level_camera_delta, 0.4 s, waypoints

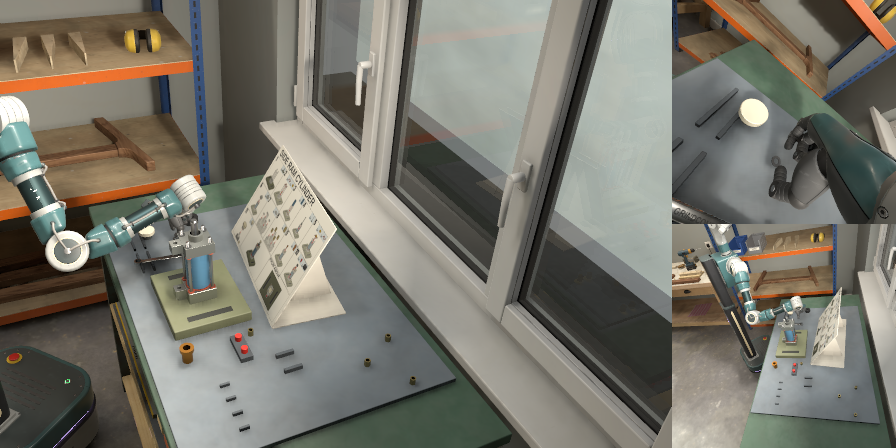R -386 1114 1567, 0 100 1, -45 -1 89, 14, tips 18 26 106, 18 68 108, 6 44 74, -10 40 66, -21 39 59. Base. Camera 1920, 3 56 83, 100 -6 0

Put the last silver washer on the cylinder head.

R500521501t500500500i499500500m500500499r500500500l500500500 B500500500
